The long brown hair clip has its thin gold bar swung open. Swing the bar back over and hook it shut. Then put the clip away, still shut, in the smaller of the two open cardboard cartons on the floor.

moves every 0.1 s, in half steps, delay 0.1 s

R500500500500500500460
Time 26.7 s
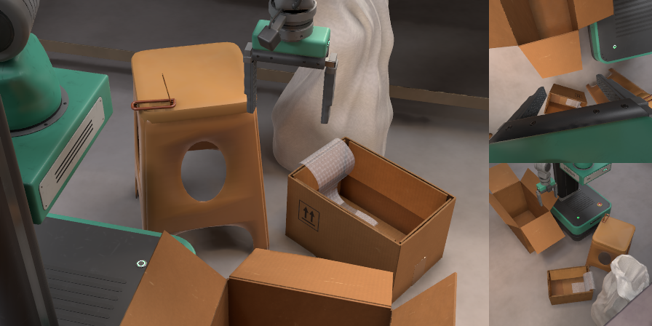C540 R520684499500600500403500524110e443564494

R495502506500504500460
R488504515502508502460
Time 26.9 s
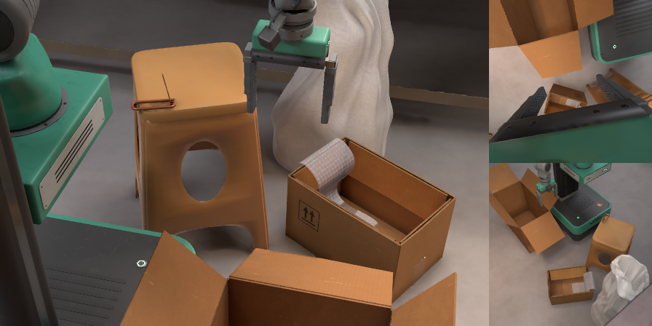C540 R520684499500600500403500525110e443564494

R474508533503516506500
R460512552505526511460
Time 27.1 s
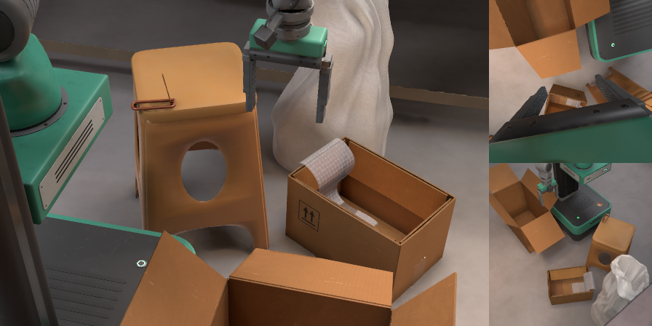C540 R518685502498600501405498530096e442564495

R444518572504538515460
R429522591502548518460
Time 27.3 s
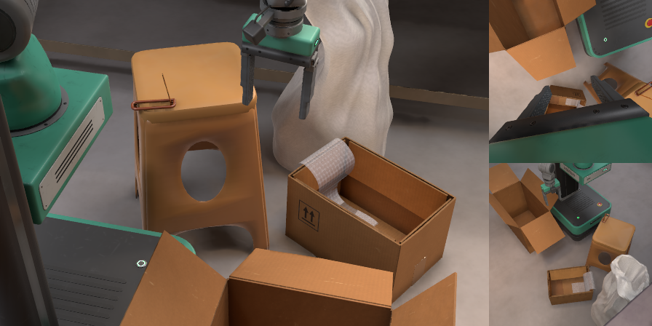C540 R512687509494600503410493543078e442564496

R420526598500552522460
R418530601495554524460
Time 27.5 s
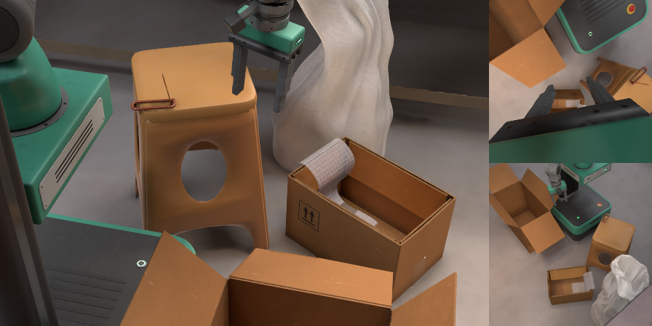C540 R504689520487599504420487559060e442564499

R418532601491554525460
R418532601489554525500
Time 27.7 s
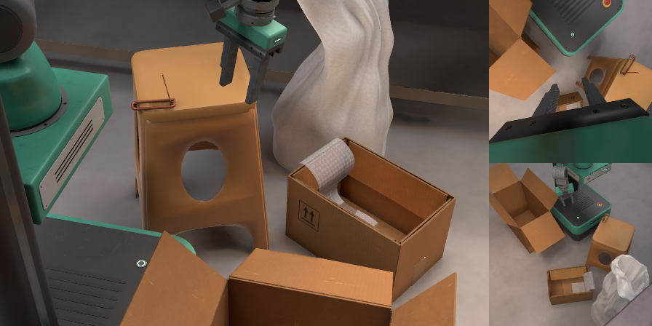C540 R496692530480598504435483574042e443566503

R418534597485554524500
R418538597479552524500
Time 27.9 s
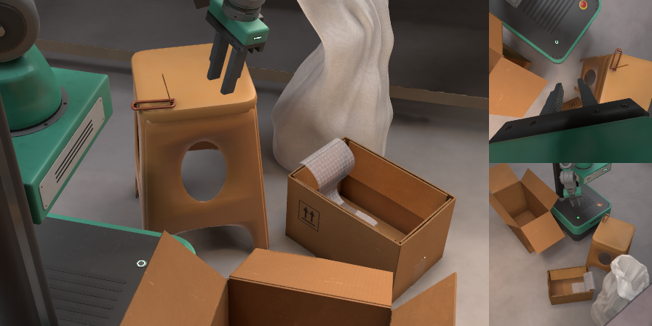C540 R487696541472596503452483586024e446568507

R420542598473552523500
R423546594471550523500
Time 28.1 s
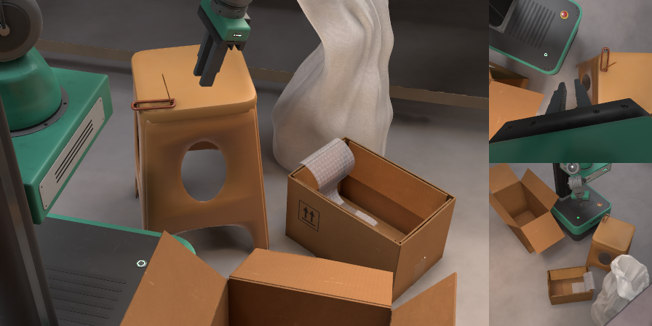C540 R479700551465594500470489595020e449571513

R430546583476540517500
R442544570485524510500
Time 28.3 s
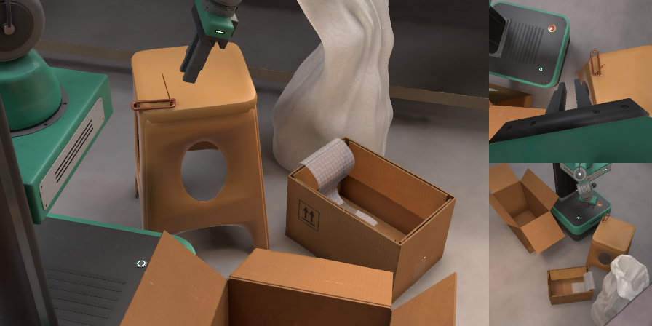C540 R471705560458591496485498599020e453576520

R460534552494510503500
R476526536500504502500
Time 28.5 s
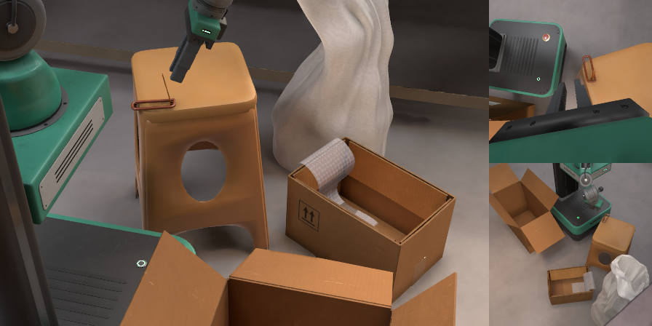C540 R467709565457590494489501599020e454579525

R488514519
hold
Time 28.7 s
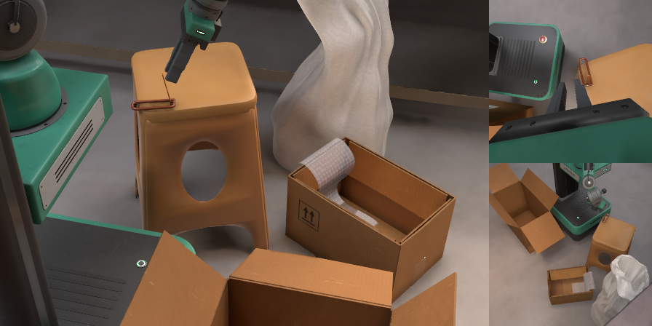C540 R465711568456590495490500599020e454581526

hold
hold
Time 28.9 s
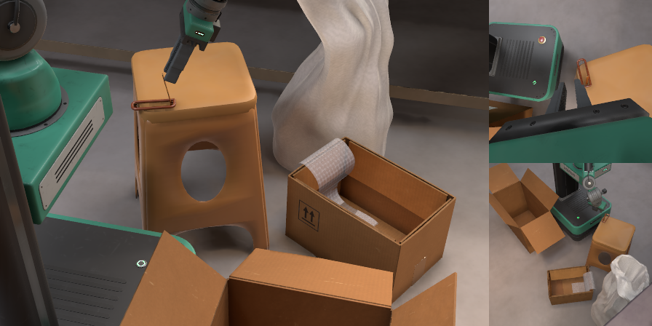C540 R465711568456590496490500599020e454581526

R492504517
R482508534
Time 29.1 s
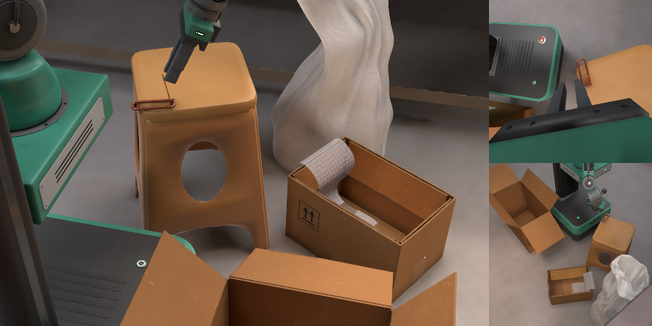C540 R465711569456590496490500600020e454581527

R482518534
R490524521
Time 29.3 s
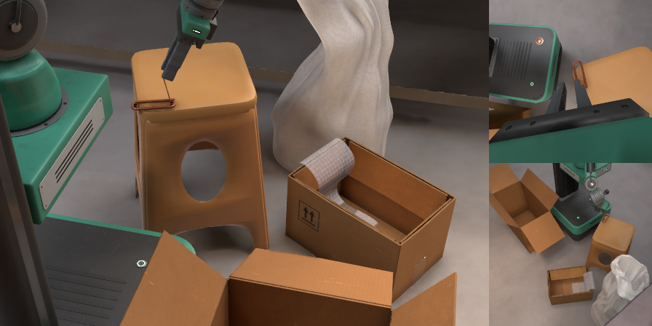C540 R463713573456590495490500599020e454583530

R491522511
R490516503
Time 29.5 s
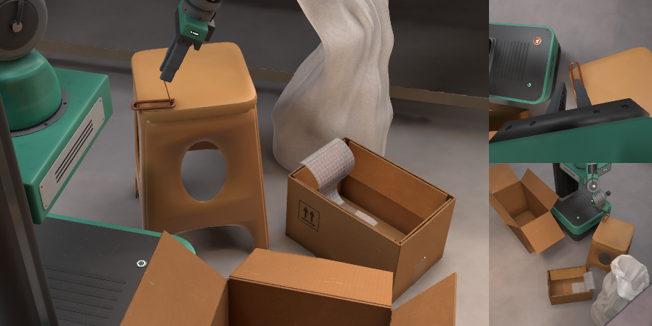C540 R462715574456590495490500599020e454584531

R482510498
R472512495
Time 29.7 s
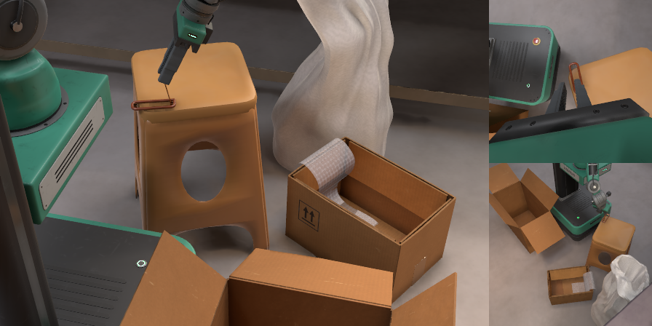C540 R460716574456590496490500599020e454584531

R466518494
R468520496
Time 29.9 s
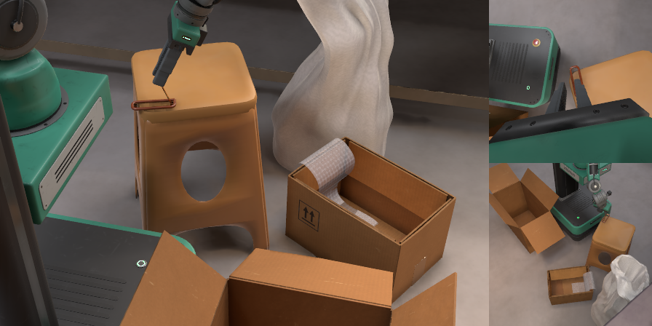C540 R457718574456590496490500599020e453584532

R472522497
R476524497
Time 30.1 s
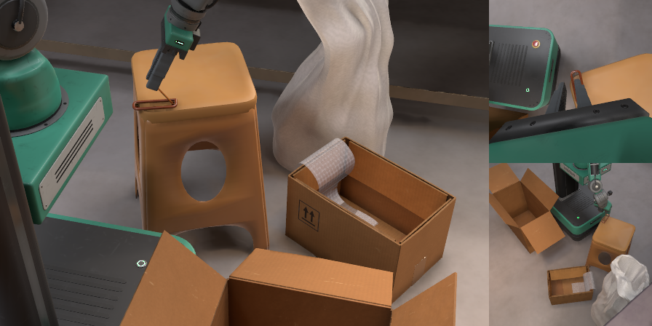C540 R454720573456590496490500599020e452585533

R480528498
R484530498
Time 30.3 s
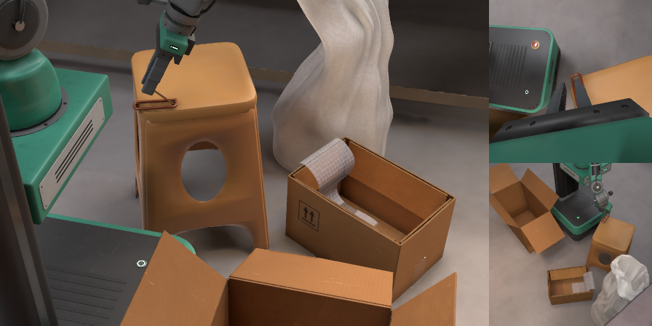C540 R451723573456590496490500599020e452586534

R488530499
R492530499
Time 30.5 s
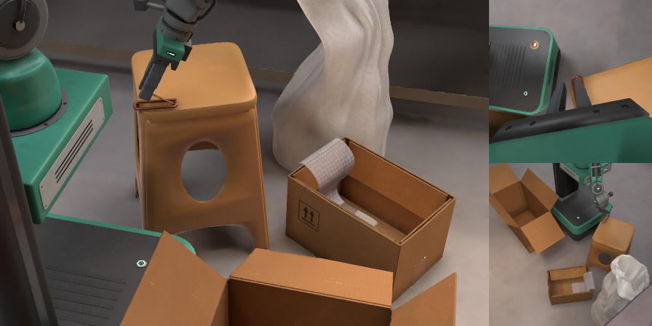C540 R450726573456590496490500599020e453588535

R494530499
R494532499
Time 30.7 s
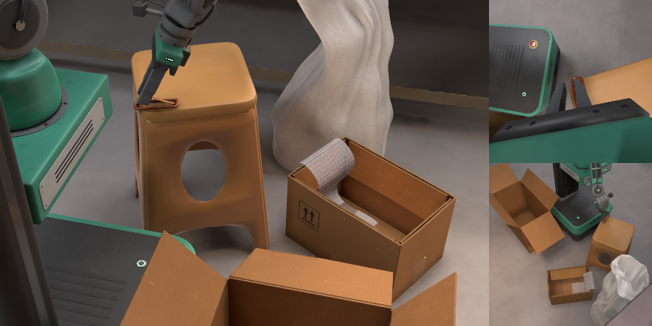C540 R449729573456590496490500599020e453590536

R496528500
R500526500
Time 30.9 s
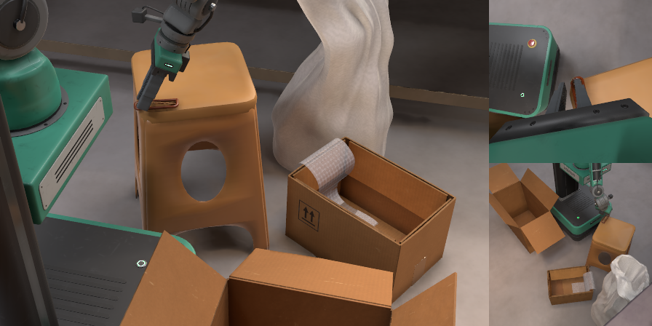C540 R449732573456590495490500599019e454592537

R502526500
R500528500
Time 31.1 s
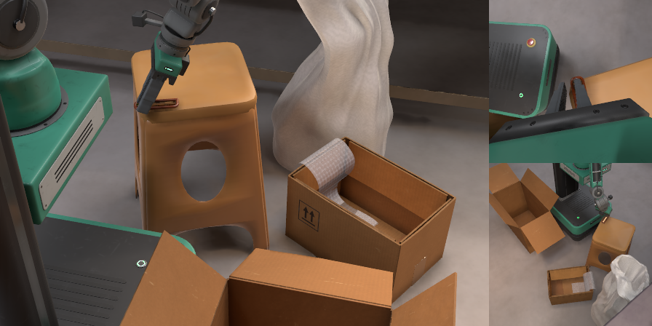C540 R449733573456590496489499599019e455593538

R500530500
hold
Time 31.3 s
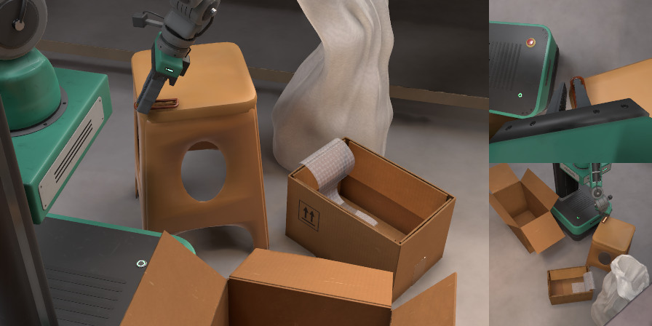C540 R449733573455589497489498599019e455593537

hold
R500512498
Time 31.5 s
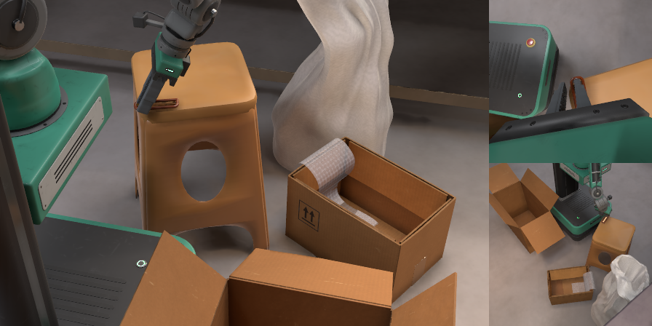C540 R449733573455589497489498599019e455593537

R502494500496502498533
R513482506496500500500
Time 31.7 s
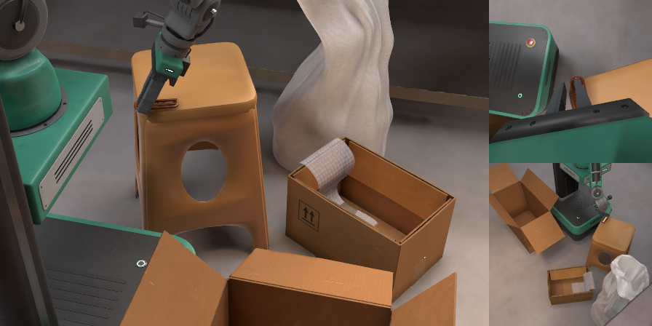C540 R449733573455589496490499599020e455592537

R529472511498500504500
R544480517497500508500
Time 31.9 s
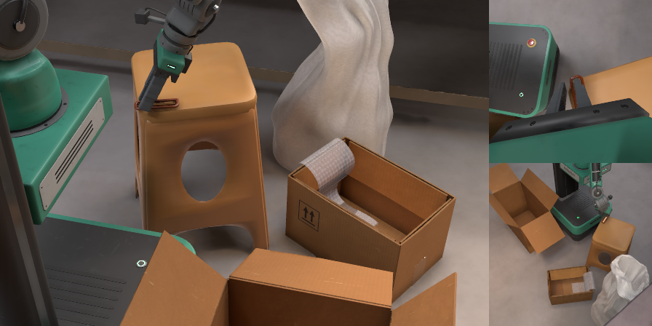C540 R452730574454589496490499599026e455592537

R552492520497500510500
R548500520499500510500
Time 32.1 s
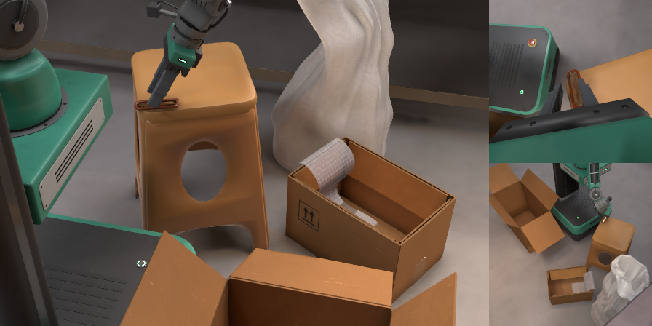C540 R457729576451587495490500599044e459595537

R539500514
R521500506500502504500
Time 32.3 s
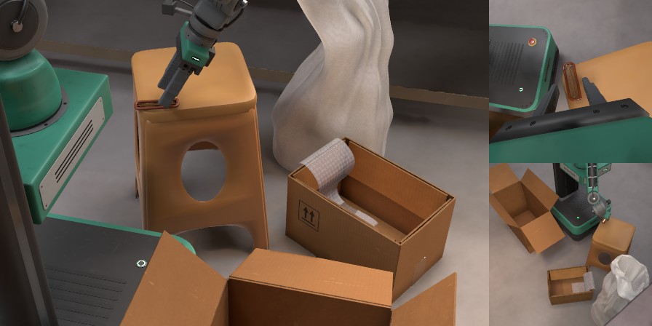C540 R462729578449586495490500599052e462599537

R508500503
R502502500500500500500
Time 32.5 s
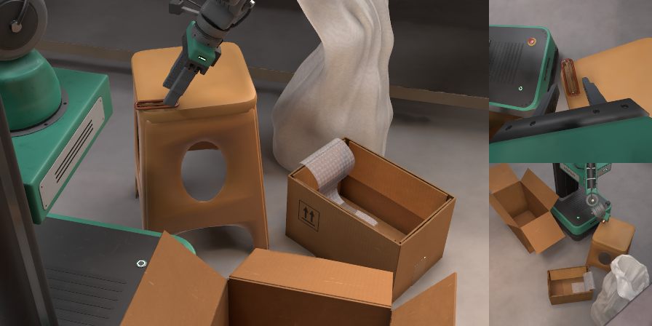C540 R463729578448585495490500600052e463600537

hold
hold
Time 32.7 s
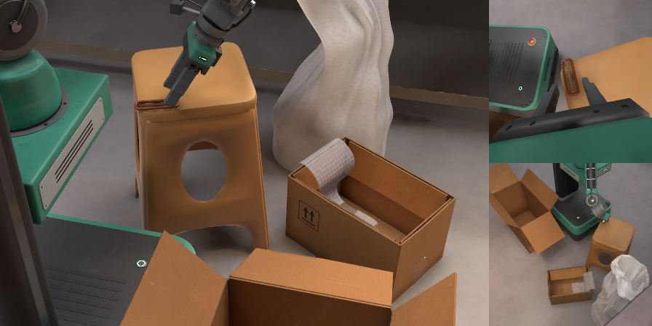C540 R463729578448586495490500600052e463600537

R500504500
R500508502
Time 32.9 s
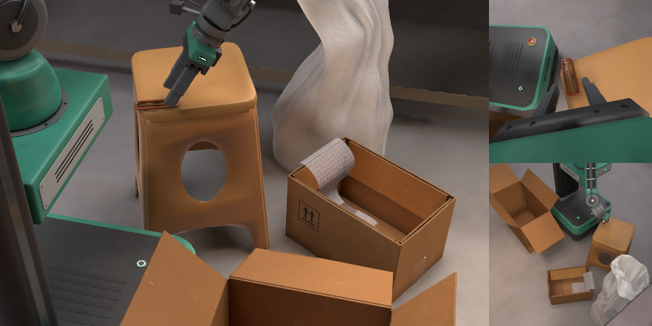C540 R463730578449586495490500600052e463600537

R500514500
R500518500500498500500
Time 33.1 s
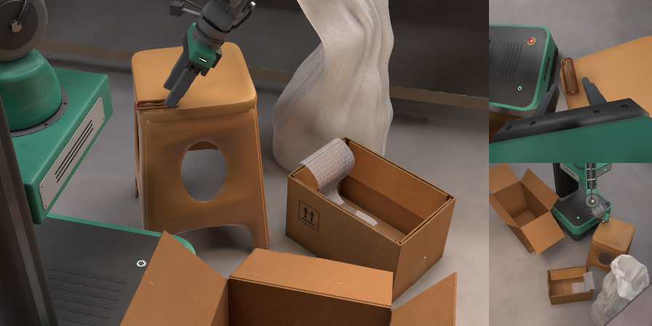C540 R463731578448586495490500600052e463601538

R500516500
R500512500
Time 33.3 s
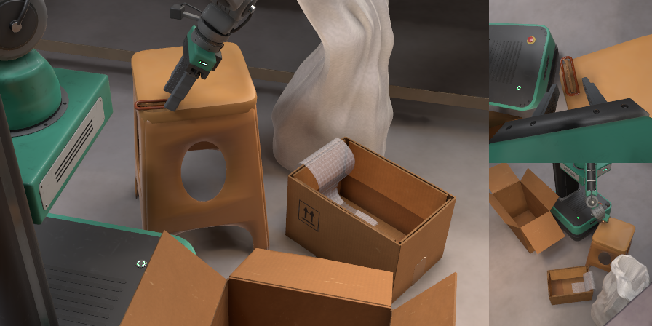C540 R463733578448585494489500599052e464603538

R500506500
hold
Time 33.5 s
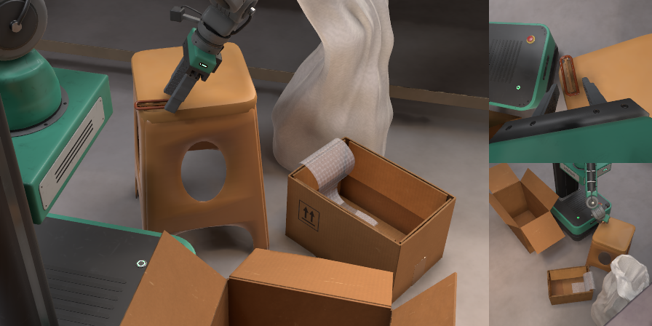C540 R463734578448585494489500599052e464603538

hold
R500500500500500500460
R500500500500500500460
R500500500500500500460
hold
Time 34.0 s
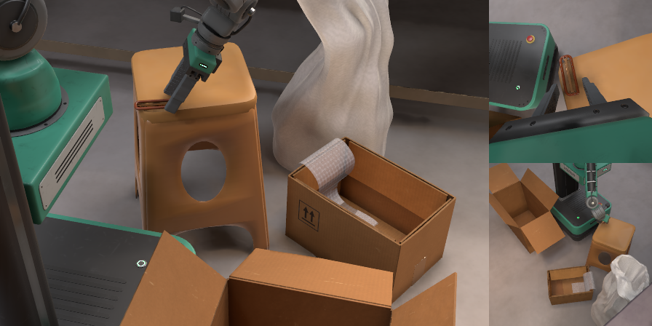C540 R463733578448586494489500599052e464603538

hold
R500500500500500500460
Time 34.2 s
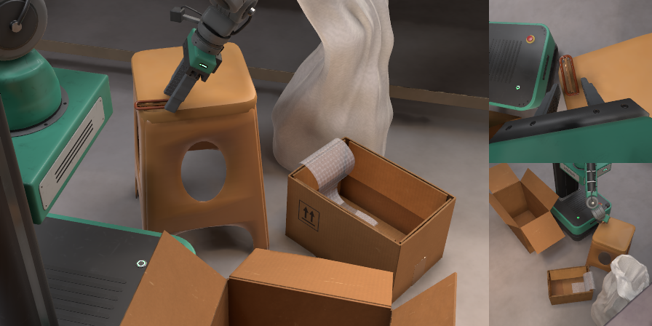C540 R463733578448586494489500599038e464603538

R500500500500500500462
hold
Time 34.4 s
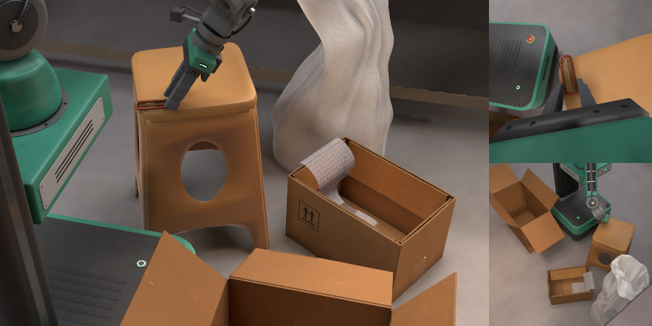C540 R463733578448586494489500599029e464603538

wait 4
R500494500
R500486500
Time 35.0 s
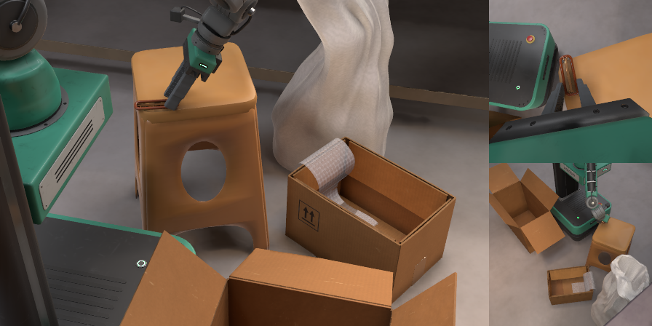C540 R463733578448586494489500599029e464603538

R504468500
R512448501
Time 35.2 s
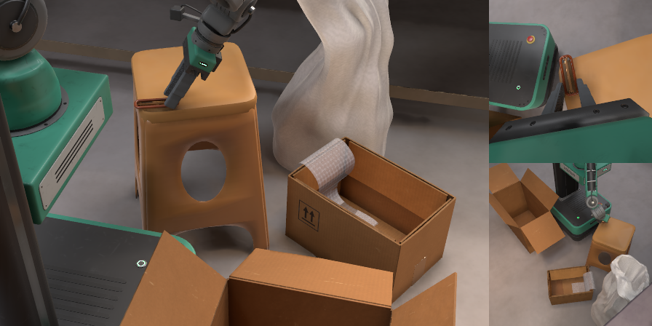C540 R463732578449586494489500599029e463601538

R536426504504498496500
R562416507511492491500
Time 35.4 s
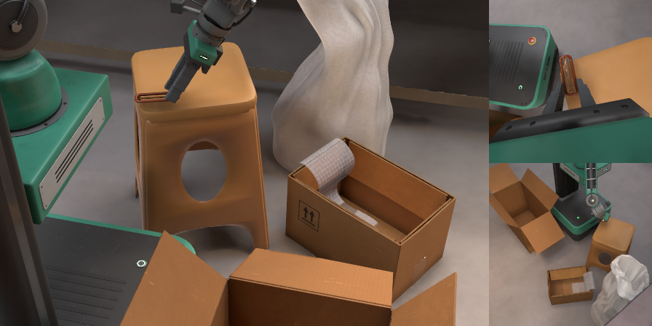C540 R464725578449586495489500599029e462596535

R591426512518488486500
R611448515520486480500
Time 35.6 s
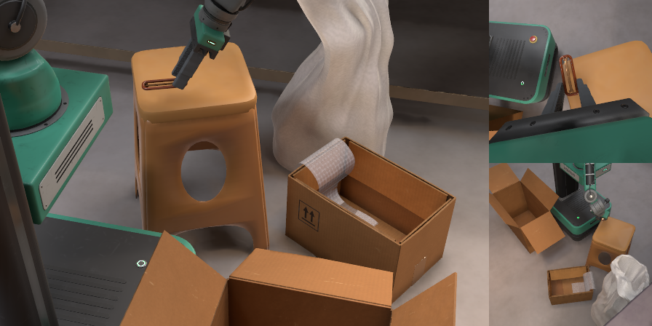C540 R472716579453588498486495599029e462591532

R625472514521484476500
R631488517521482474500
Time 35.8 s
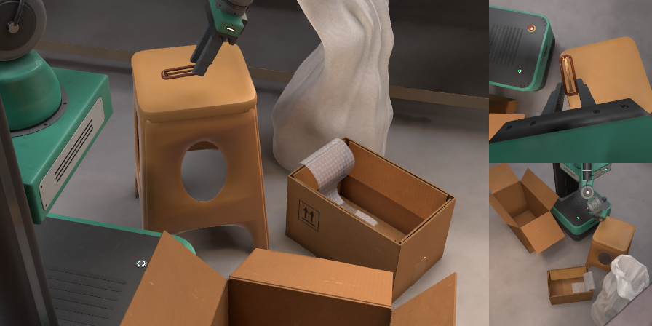C540 R484712581459591502480489597029e463591530

R633504517521482472500
R633518517519482472500
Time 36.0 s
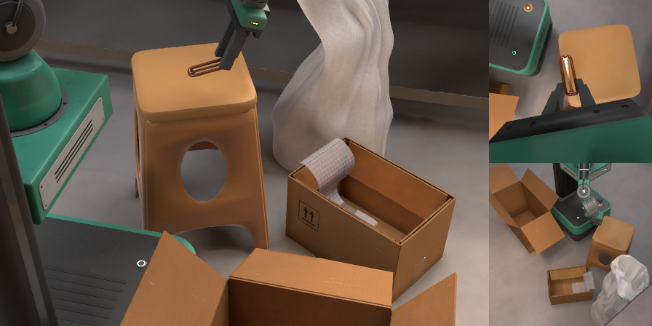C540 R498711582467594507472484595029e466593529

R629528517516482470500
R627540514516482470500
